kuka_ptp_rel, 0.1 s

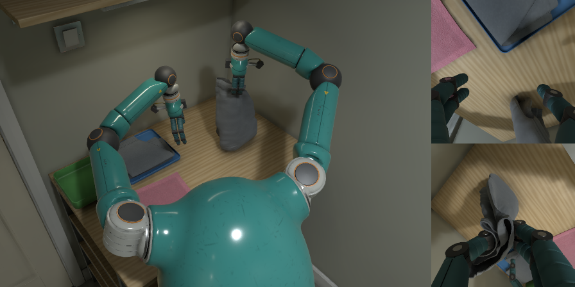R joints 138 70 -89 83 110 -99 -119, 558 -241 1085, 9 -4 -100, -94 31 -10, 0, tips 0 -10 146, 12 4 147, -12 4 147. L joints 109 31 -52 71 -91 100 44, 553 -30 950, -7 -19 -98, 95 -33 0, 100, tips 0 59 146, 12 -58 147, -12 -58 147. Torso joints 395. Base. Camera -436 239 1820, 68 -28 -67, -35 -94 4

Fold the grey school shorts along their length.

R: PTP_REL {A1 -0.32, A2 0.85, A3 -0.11, A4 2.45, A5 0.47, A6 0.85, A7 1.46}
R: GRIP(0.4)
L: GRIP(100.5)
